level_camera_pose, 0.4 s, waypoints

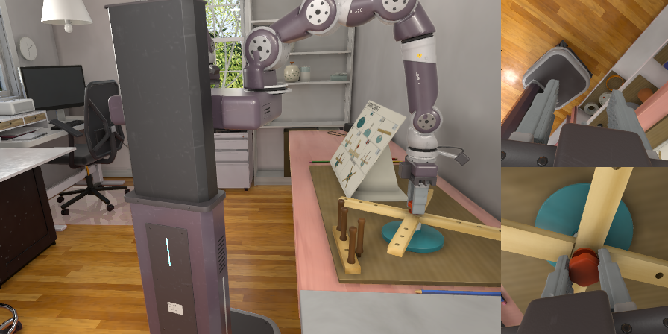R 410 368 788, 1 100 0, 16 0 99, 31. L -179 159 1422, 0 100 0, 94 0 34, 56. Base. Camera 472, -1 30 95, 100 4 0
R602592447501600500516500599031 L455540606500600500594500534056 B500500500

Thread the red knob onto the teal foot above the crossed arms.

R602592447501600500515500599044 L455540606501600501594499534056
